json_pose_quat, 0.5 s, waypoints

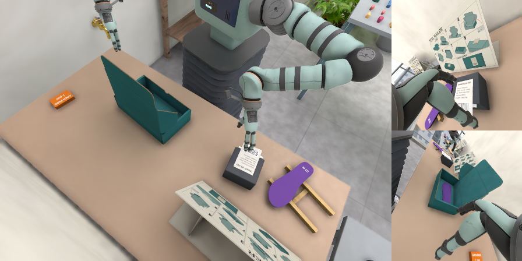R 401 -281 994, 0 0 -100, 45 89 0, 81, tips 13 -11 103, 18 88 105, 4 90 105. L 354 391 954, 9 2 -100, -59 -80 -7, 81, tips 13 10 103, 18 -89 104, 4 -90 105. Base. Camera 785 511 1645, -41 -32 -86, -69 72 6
{"right": {"position": [0.401, -0.281, 0.994], "rotation": [0.002, 0.233, 0.973, 0.001], "gripper": 0.081, "thumb": [0.013, -0.011, 0.103], "index": [0.018, 0.088, 0.105], "middle": [0.004, 0.090, 0.105]}, "left": {"position": [0.354, 0.391, 0.954], "rotation": [0.022, -0.949, 0.313, -0.039], "gripper": 0.081, "thumb": [0.013, 0.010, 0.103], "index": [0.018, -0.089, 0.104], "middle": [0.004, -0.090, 0.105]}, "base": [0.000, 0.000, 0.000]}

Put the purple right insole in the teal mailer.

{"right": {"rotation": [0.002, 0.233, 0.973, 0.000], "thumb": [0.013, -0.010, 0.103], "index": [0.018, 0.089, 0.104]}, "left": {"position": [0.309, 0.572, 0.943], "rotation": [-0.003, -0.991, 0.091, -0.100], "index": [0.018, -0.088, 0.104], "middle": [0.003, -0.090, 0.105]}}
